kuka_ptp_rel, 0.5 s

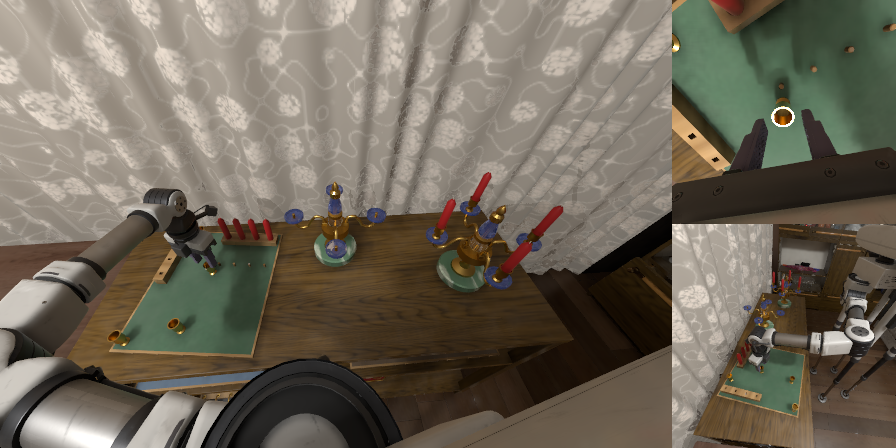R joints -68 92 100 90 88 80 12, 749 221 853, 0 0 -100, -56 -83 0, 42. Torso joints 653. Base. Camera 246 -23 1444, 66 -20 -73, -29 -96 0

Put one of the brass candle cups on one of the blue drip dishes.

PTP_REL {A1 0.61, A2 -2.42, A3 2.34, A4 -1.32, A5 2.19, A6 -2.37, A7 0.29}
